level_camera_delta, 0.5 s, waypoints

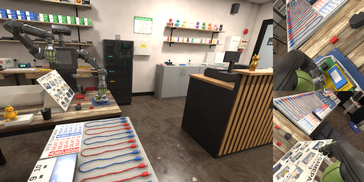R -710 137 1132, 0 100 0, 41 0 -91, 96, tips 15 -12 123, 21 106 124, 4 106 125, -13 107 122, -28 104 102. L -314 439 1119, 0 100 2, -26 -2 96, 4, tips 13 -34 124, 16 -61 124, 7 -44 68, -9 -40 60, -21 -40 55. Base. Camera 1244, 1 32 95, 100 -4 0

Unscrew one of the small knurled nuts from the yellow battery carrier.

R500500499500500500500 L497500496499544501496t503485495i501512496m500500500r499500500l501500501 B500500500
